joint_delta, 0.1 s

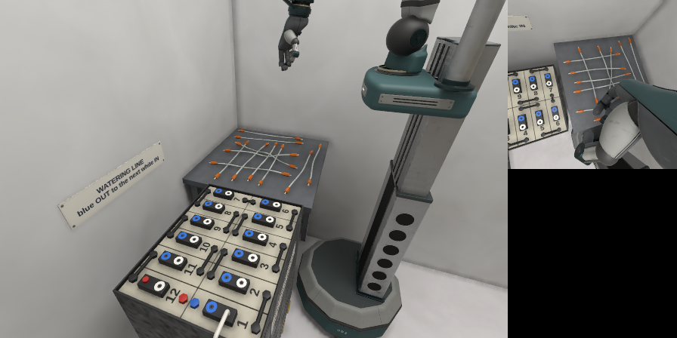R joints -28 0 127 47 83, 382 209 1343, -26 54 -80, 52 -62 -59, 18, tips 17 24 106, 17 70 107, 6 43 74. Torso joints 935. Base. Camera 207 981 1479, 30 -79 -54, -94 -35 -1

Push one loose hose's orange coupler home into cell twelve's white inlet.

R500500499502500499t500500500i500500500m500500500 T493
